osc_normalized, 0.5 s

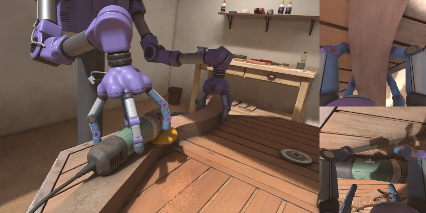R 700 -443 133, 20 11 -97, 63 75 21, 166, tips 0 -93 179, 93 0 179, 0 92 179, -93 0 179. L 679 181 40, 0 0 -100, -57 -82 0, 120, tips 0 65 178, 77 -3 179, 6 -75 179, -61 7 178. Camera 1075 -898 398, -52 80 -30, 82 57 9

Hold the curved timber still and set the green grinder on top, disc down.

[-0.013, -0.011, 0.475, 0.000, 0.000, 0.000, -0.74, 0.000, 0.005, -0.006, 0.000, 0.000, 0.000, 0.000, 0.000, 0.000, 0.000, 0.000, 0.000, 0.000, 0.001, 0.281, 0.000, 0.000, 0.000, -0.87, 0.000, 0.208, 0.002, 0.158, 0.015, 0.003, -0.023, -0.158, 0.003, -0.237, -0.024, 0.006]
